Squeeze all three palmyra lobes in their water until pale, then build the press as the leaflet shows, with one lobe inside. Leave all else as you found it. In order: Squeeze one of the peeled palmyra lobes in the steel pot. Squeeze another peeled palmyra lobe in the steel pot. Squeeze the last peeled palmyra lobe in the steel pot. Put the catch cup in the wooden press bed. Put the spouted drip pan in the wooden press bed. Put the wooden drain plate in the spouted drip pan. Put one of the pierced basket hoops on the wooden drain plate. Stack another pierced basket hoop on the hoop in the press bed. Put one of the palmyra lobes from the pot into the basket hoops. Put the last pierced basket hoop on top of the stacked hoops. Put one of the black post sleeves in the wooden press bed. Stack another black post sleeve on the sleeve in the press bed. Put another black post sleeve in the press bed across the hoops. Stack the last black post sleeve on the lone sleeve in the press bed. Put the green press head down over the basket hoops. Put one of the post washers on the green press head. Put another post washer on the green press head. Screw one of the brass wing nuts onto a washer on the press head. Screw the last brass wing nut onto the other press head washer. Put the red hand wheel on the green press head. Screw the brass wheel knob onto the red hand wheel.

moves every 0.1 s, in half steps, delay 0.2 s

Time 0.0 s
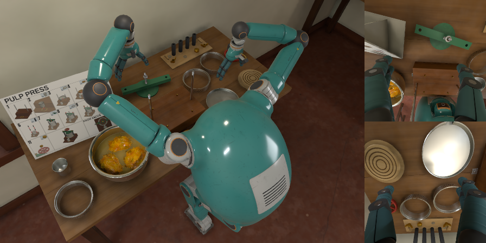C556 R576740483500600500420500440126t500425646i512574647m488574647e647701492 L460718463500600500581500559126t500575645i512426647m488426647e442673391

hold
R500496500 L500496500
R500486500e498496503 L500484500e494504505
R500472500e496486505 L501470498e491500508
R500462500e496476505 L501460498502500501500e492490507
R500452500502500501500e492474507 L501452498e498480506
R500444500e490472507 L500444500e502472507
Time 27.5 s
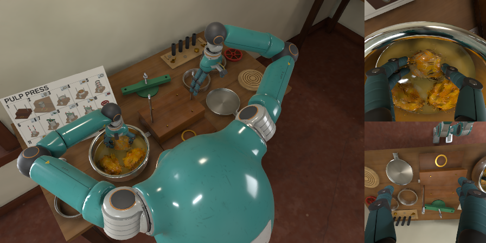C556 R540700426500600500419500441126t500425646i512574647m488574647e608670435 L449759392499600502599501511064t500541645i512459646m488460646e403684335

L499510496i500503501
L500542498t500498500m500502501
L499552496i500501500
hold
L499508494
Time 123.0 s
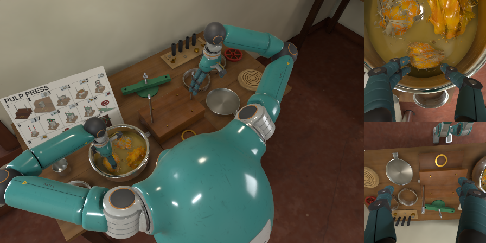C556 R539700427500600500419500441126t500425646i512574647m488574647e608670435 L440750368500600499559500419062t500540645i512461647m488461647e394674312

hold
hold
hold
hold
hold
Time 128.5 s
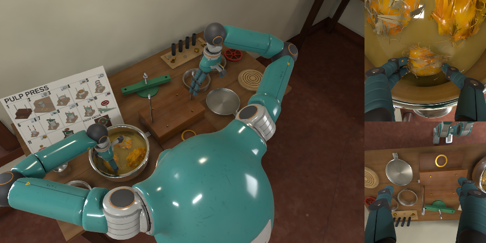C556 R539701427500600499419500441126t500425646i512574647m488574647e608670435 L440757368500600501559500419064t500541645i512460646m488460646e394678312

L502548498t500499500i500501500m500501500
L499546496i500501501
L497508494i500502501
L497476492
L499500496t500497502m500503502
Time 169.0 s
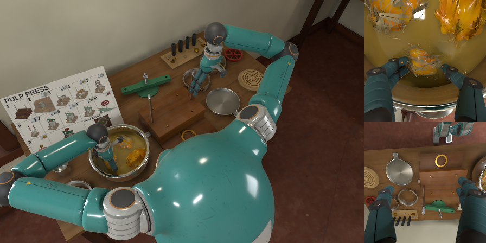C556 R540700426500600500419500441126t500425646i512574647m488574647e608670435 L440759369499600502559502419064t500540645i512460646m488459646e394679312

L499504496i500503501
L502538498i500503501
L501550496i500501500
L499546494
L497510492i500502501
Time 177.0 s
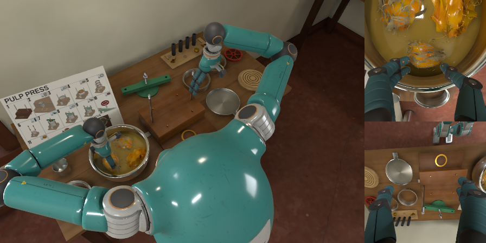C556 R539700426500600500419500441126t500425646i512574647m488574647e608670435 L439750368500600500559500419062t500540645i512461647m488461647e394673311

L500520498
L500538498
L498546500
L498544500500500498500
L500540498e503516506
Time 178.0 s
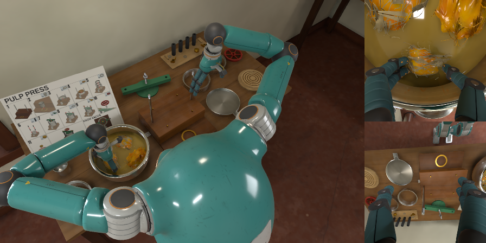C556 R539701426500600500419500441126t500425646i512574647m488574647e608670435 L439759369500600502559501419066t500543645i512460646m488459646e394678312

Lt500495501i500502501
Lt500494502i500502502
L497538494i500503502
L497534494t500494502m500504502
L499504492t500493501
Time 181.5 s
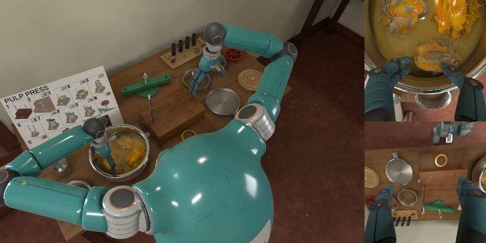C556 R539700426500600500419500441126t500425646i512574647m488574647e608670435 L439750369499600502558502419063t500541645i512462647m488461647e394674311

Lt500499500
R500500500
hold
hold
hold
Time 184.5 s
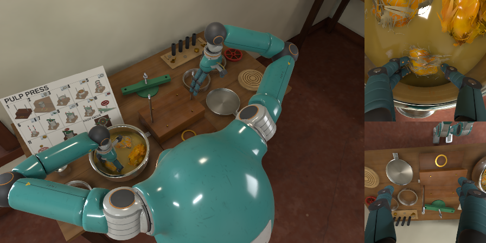C556 R539700426500600500419500441126t500425646i512574647m488574647e608670435 L443758367500600502577501437062t500540645i512460646m488461645e394679312

L497502496m500501501
L500536500t500501500m500500501
L502550498t500501500
L501544494
L499506494
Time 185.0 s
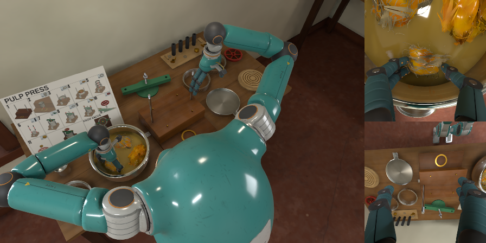C556 R539700426500600500419500441126t500425646i512574647m488574647e608669435 L442758367500600502577501437064t500541645i512460646m488460646e394680312

L499474494t500498501i500502502e498476498
L499500496
L500536498
L500550498i500501500
L499544494t500499500
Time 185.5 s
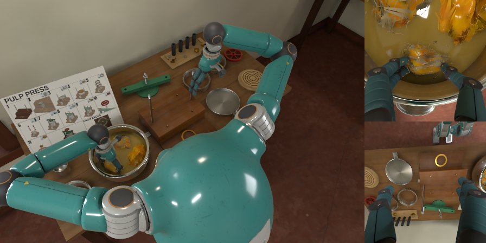C556 R539700426500600500419500441126t500425646i512574647m488574647e608670435 L442758366500600501577501437064t500541645i512460647m488460646e394678312

L499506494
L499474492m500503501
L497500496t500498501
L500536498t500499501
L502548498
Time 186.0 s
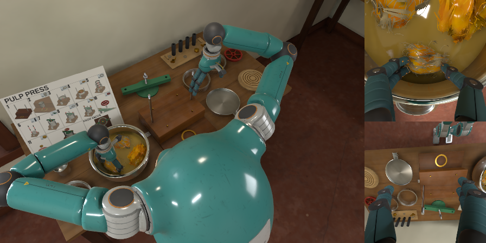C556 R539700427500600500419500441126t500425646i512574647m488574647e608670435 L442757366500600500577500437062t500540645i512461647m488461647e394678311

L499544496m500501500
L497506494
L497474492m500503501
L499500496e500492502
L500536500
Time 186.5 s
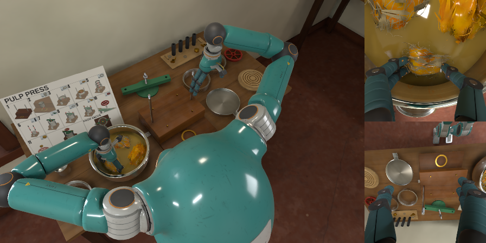C556 R539701427500600499419500441126t500425646i512574647m488574647e608670435 L442756366501600500577500437063t500540646i512460646m488460646e394678311

L500548500m500500501
L499544496t500499500m500500501
L499506494t500497500m500501501
L499474494
L499500496
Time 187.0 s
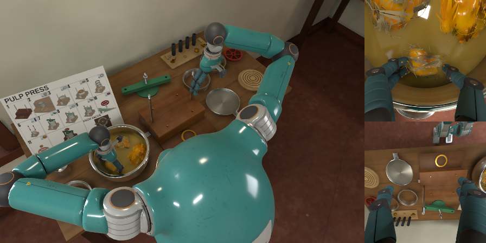C556 R539700426500600500419500441126t500425646i512574647m488574647e608670435 L442758366500600501577501437065t500541645i512460646m488459646e394678312

L500536500
L500548498t500501500
L499544494t500499501
L499506494
L499474494m500503500
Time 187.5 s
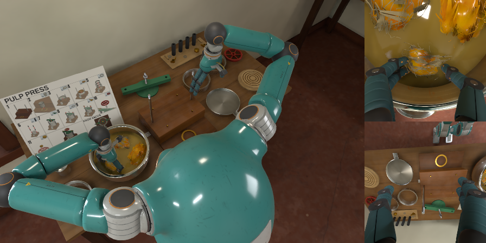C556 R539700426500600500419500441126t500425646i512574647m488574647e608670435 L442759366500600502577501437065t500541645i512459646m488459646e394679312

L499500496i500503501m500504500
L500536500m500502500
L500548500i500501500m500500501e503522510
L499544494t500499500m500500501
L499506494t500498500
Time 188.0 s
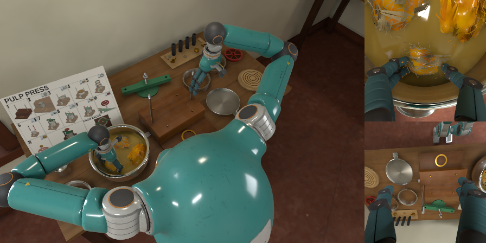C556 R539700426500600500419500441126t500425646i512574647m488574647e608669435 L442758366500600501577501437065t500542645i512460646m488460646e394679312

L499474494m500502501
L500500498
L500536500i500502501
L500548498
L499542494
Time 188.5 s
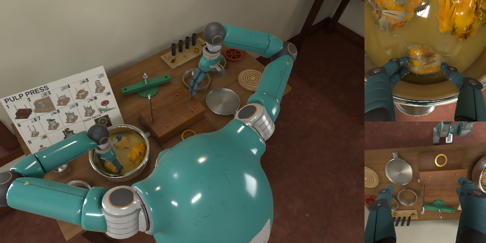C556 R539700426500600500419500441126t500425646i512574647m488574647e608670435 L442758366500600501577500437064t500541645i512460646m488460646e394679312

L499506494
L499466494
L499454496m500503501
L500452500t500499501m500501500
L500474498i500500499
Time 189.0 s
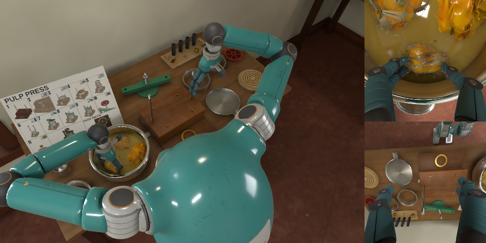C556 R539700427500600500419500441126t500425646i512574647m488574647e608670435 L442753366501600500577500437062t500540645i512461647m488461647e394676311

L500492500t500501500
Li500499500
Li500499500
hold
hold
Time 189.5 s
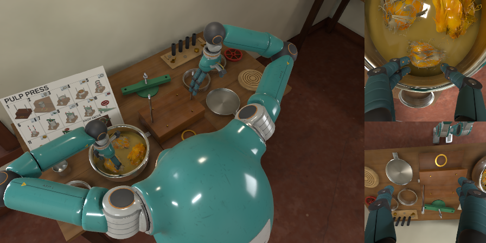C556 R539700427500600500419500441126t500425646i512574647m488574647e608670435 L442750366501600500577499437062t500540646i512461647m488461647e394674310

hold
hold
hold
hold
hold
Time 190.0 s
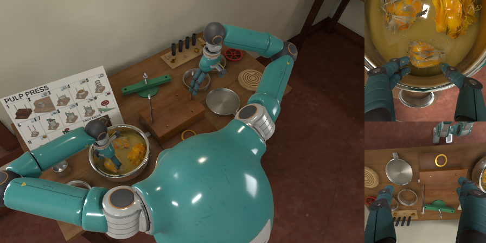C556 R539700426500600500419500441126t500425646i512574647m488574647e608670435 L442749366501600500577499437062t500541646i512461647m488461647e394674310

hold
hold
hold
hold
hold
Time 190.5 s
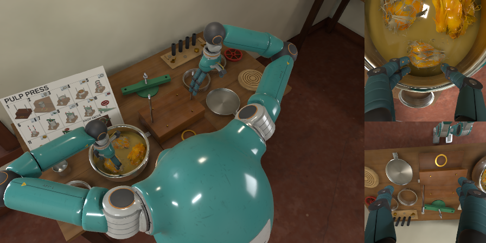C556 R539700426500600500419500441126t500425646i512574647m488574647e608670435 L442750366501600500577499437062t500541646i512461647m488461647e394674310

hold
hold
L509500503500512500500e501494510
L517498506500526500500
L525496506500540500500
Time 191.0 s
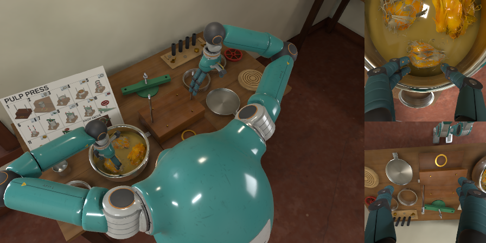C556 R539700426500600500419500441126t500425646i512574647m488574647e608670435 L443750366501600500575499434062t500541646i512461647m488461647e394674311

L532494509500550500500
L536496511500556500500
L536498511500558500500
L538500510500560500500
L538500510498560500500e516498542
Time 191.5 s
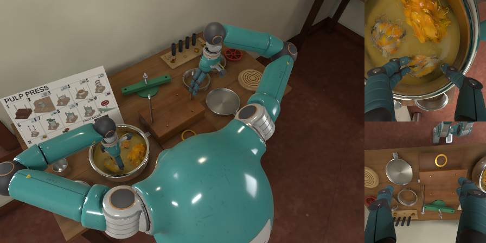C556 R539700426500600500419500441126t500425646i512574647m488574647e608670435 L451748368501600500538500408062t500541646i512461647m488461647e396674319

L536502513498560502500
L536504513500556500500
L534508509500552500500
L528506508500544500500
L521504507500534500500
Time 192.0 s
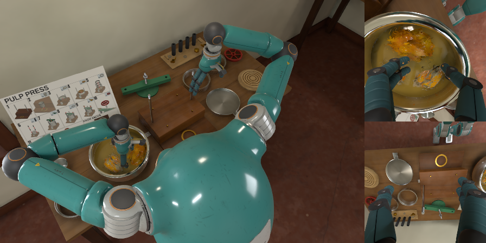C556 R539700427500600500419500441126t500425646i512574647m488574647e608670435 L461749371500600500486500401062t500541646i512461647m488461647e400675330

L515502504500524500500
L509502503500512500500
hold
L500500500
hold
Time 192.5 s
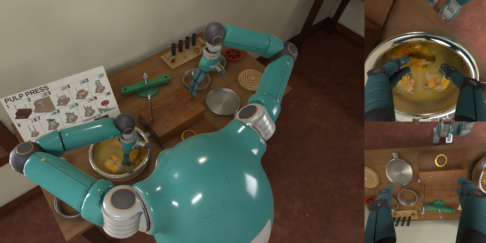C556 R539700426500600500419500441126t500425646i512574647m488574647e608670435 L465750372500600500467500406062t500541646i512461647m488461647e402676333

hold
hold
hold
hold
hold
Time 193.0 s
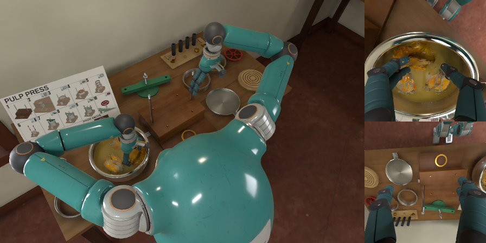C556 R539700426500600500419500441126t500425646i512574647m488574647e608670435 L464750372500600500467500405062t500541646i512461647m488461647e402676333

hold
hold
hold
hold
hold
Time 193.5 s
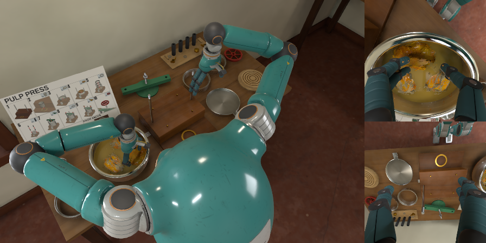C556 R539700426500600500419500441126t500425646i512574647m488574647e608670435 L464750372500600500467500405062t500541646i512461647m488461647e402676333

hold
hold
hold
hold
hold
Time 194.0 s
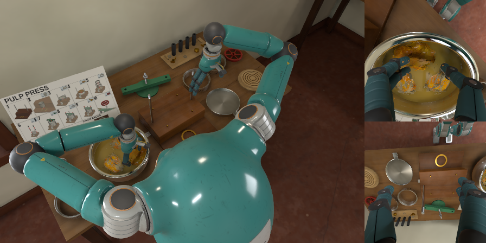C556 R539700426500600500419500441126t500425646i512574647m488574647e608670435 L464750372500600500467500405062t500541646i512461647m488461647e402676333

L501510506500488500500
L504520512500474500500
L504528516500462500500
L505530517502458500500
L504534514502466500500
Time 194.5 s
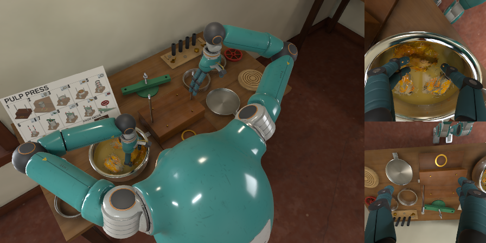C556 R539700426500600500419500441126t500425646i512574647m488574647e608670435 L465753374500600500484500401062t500541646i512461647m488461647e403679335

L503538508500480500500
L501542504t500499500
L500550500t500497500m500499500
L500546498i500502501m500502500e502522502
L499542496t500490500i500505501m500505500e500518502
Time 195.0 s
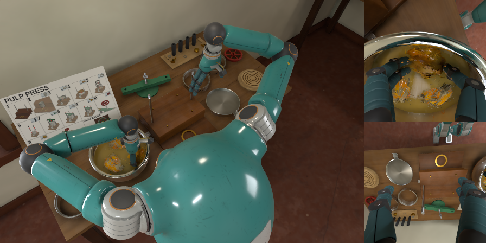C556 R539700426500600500419500441126t500425646i512574647m488574647e608670435 L466759377500600501501501400067t500546645i512461645m488462646e404684336

R499500504 L498502502500500500500t500485500i500509501m500509500e500502500
Lt500482499i500510500m500510500
Li500510500m500509500
Lt500484499i500510500m500509500
Li500510500
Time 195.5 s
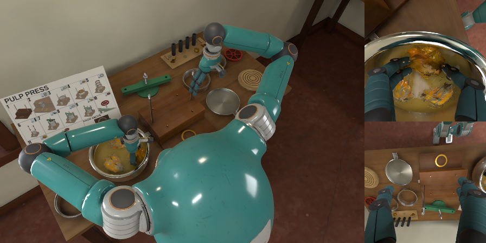C556 R539701426500600500419500441126t500425646i512574647m488574647e608670435 L466757377500600502501502400060t500542645i512464645m488466645e404683336

L498512500
L498510500t500485498i500511499m500508499
Lt500484498m500508499
L500508498m500508499
Li500511499
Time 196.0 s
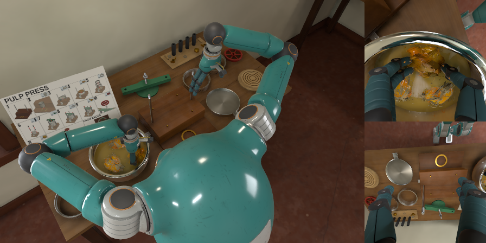C556 R539700426500600500419500441126t500425646i512574647m488574647e608670435 L466757377500600502501502400056t500540645i512465646m488469646e404682336

L498506498t500485498m500507499
L498506498t500485498i500512499m500506499
L498504498m500506499
L500504498t500486498i500512498m500506499
L498504500i500512498
